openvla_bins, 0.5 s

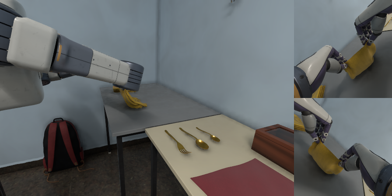R -141 -65 923, 37 74 56, 67 -63 39, 0, tips 16 39 125, 21 54 127, 4 54 126, -13 47 122, -27 49 109. L -181 -100 1034, 48 84 25, -88 45 16, 0, tips 16 -39 125, 21 -55 127, 3 -52 126, -13 -47 121, -28 -49 109. Camera 1142, 0 -95 -31

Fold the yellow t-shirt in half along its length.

128 128 128 128 128 128 0 128 128 128 128 128 128 128 128 128 128 128 128 128 128 128 128 129 128 128 128 128 0 128 128 128 128 128 128 128 128 128 128 128 128 128 128 128
